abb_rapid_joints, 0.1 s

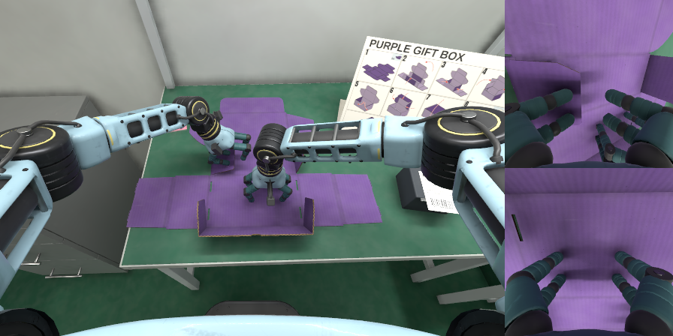R joints 76 17 -110 84 -102 65 161, 442 -40 15, 0 0 -100, -2 100 0, 70, tips 19 -43 129, 19 43 129, -19 43 129, -19 -43 129. L joints 70 21 -97 59 -74 52 -61, 552 45 33, 1 -46 -89, 2 -89 46, 37, tips 19 27 112, 19 -27 111, -19 -27 111, -19 27 111. Torso joints 755. Base. Head 0 57. Camera 122 0 642, 54 0 -84, 0 -100 0
T_ROB_R: MoveAbsJ [76.2,17.1,-110.1,83.9,-101.8,65.1,160.7], vmax, fine, tool0;
T_ROB_R: g_MoveTo 70.0;
T_ROB_R: Set_thumb [18.6,-42.8,129.3];
T_ROB_R: Set_index [18.6,43.4,129.3];
T_ROB_R: Set_middle [-18.6,42.9,129.1];
T_ROB_R: Set_ring [-18.6,-43.2,129.1];
T_ROB_L: MoveAbsJ [69.5,21.0,-96.9,58.7,-74.1,51.8,-61.2], vmax, fine, tool0;
T_ROB_L: g_MoveTo 37.2;
T_ROB_L: Set_thumb [18.5,26.7,111.5];
T_ROB_L: Set_index [18.6,-26.8,111.1];
T_ROB_L: Set_middle [-18.6,-26.8,111.1];
T_ROB_L: Set_ring [-18.6,26.7,111.2];
Set_torso [754.9];
Set_base [0.0,0.0,0.0];
Set_head [0.1,57.1];

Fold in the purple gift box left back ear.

T_ROB_R: MoveAbsJ [75.5,16.7,-110.5,83.1,-102.3,64.4,160.6], vmax, fine, tool0;
T_ROB_R: g_MoveTo 74.4;
T_ROB_R: Set_thumb [18.6,-43.0,129.8];
T_ROB_R: Set_index [18.6,47.8,130.1];
T_ROB_R: Set_middle [-18.6,43.2,130.1];
T_ROB_R: Set_ring [-18.6,-42.5,129.2];
T_ROB_L: MoveAbsJ [67.8,19.6,-95.9,55.9,-73.0,51.1,-63.8], vmax, fine, tool0;
T_ROB_L: g_MoveTo 37.0;
T_ROB_L: Set_thumb [18.5,27.5,111.6];
T_ROB_L: Set_index [18.6,-26.0,110.3];
T_ROB_L: Set_middle [-18.6,-26.1,110.4];
T_ROB_L: Set_ring [-18.6,26.6,111.2];
Set_base [0.0,-0.2,0.0];
